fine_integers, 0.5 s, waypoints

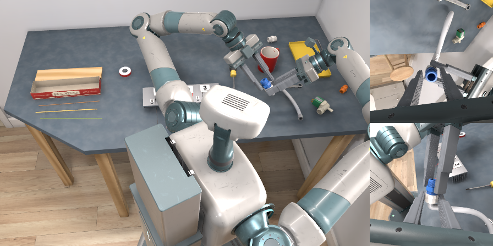R 416 229 956, -72 29 -63, 59 73 -34, 32. L 403 251 978, 37 -62 -69, 92 14 37, 42. Base. Camera -238 -345 1833, 28 53 -80, 89 -46 0
41575,22894,95578,-9209,-20605,426,3190,40255,25066,97819,16554,16555,-2484,4197,0,0,0

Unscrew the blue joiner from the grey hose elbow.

41566,22829,95559,-9160,-20656,419,0,40268,25031,97788,22991,4543,3390,4197,29,-5,0
